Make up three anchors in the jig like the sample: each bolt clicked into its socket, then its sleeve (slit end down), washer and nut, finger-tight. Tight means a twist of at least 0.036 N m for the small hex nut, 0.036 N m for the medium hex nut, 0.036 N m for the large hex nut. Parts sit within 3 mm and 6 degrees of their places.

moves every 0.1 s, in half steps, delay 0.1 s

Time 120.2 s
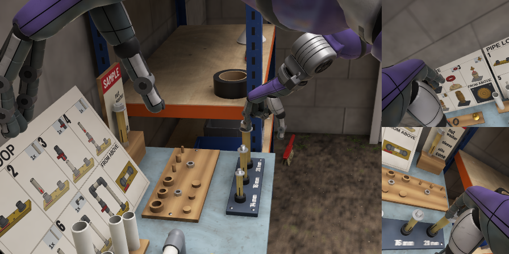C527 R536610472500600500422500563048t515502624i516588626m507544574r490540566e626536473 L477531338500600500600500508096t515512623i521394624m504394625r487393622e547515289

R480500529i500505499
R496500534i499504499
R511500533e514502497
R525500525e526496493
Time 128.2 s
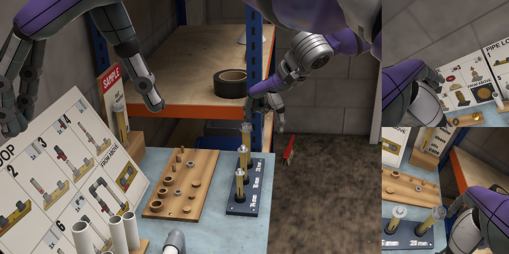C527 R538612481500600500422500563050t515502624i515591625m507544574r490540566e628536472 L477531338500600500600500508096t515512623i521394624m504394625r487393622e547515289

R497490506t500510490i500489484
R494488506500504500500t501512483i501489484
R493488504500508500500t500510486i501490490
R486494503500512500500t501510492i501494497
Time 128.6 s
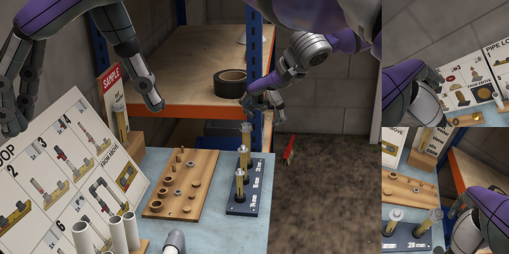C527 R537610482500600500424500564032t517514611i516578609m507544574r490540566e628536472 L478531338500600500600500508096t515512623i521394624m504394625r487393622e547515289

R475502505500514500500t500503497
R468512504500512500500t500504499i500497500
R466518505500512500500t499500499i500498499
R471520505500512500500t500504499i501495498m500500498r500500498
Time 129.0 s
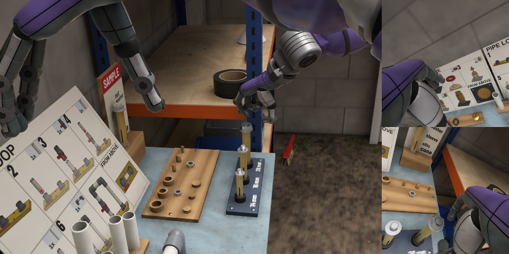C527 R532611483500600500430500571022t516520606i517572608m507544574r490540566e623538473 L477531338500600500600500508096t515512623i521394624m504394625r487393622e547515289

R477520504500512500500t501503500i500499500m500500501r500500501
R486518503501512502500i500496501r500500501
R495520503501514502500t501503500i500496501
R500514500500510500500t500503500
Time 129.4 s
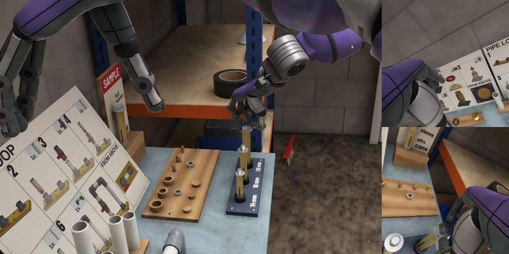C527 R528614484499600500436500577017t517524606i517569608m507544574r490540566e616541475 L477531338500600500600500508096t515512623i521394624m504394625r487393622e547515289

Rt500503500i500495500
R500500500t500503500i500495500
Rt500503500i500498500
Rt501503500i500501499
